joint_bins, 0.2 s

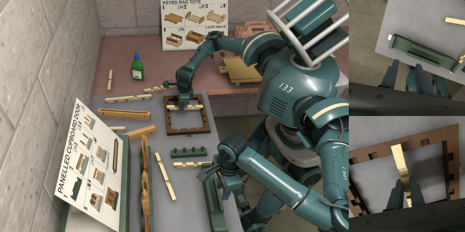R joints 39 68 -54 122 63 -92 58, 363 -320 898, 4 -11 -99, -17 -98 11, 14. L joints 89 62 -78 118 -85 100 -124, 394 261 1060, 0 0 -100, 0 -100 0, 32. Torso joints 439. Base. Camera 670 713 1871, -18 -70 -69, -97 25 1

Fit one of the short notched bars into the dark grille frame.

127 128 128 128 127 129 128 0 128 128 128 128 128 128 128 75 128 128 128 128
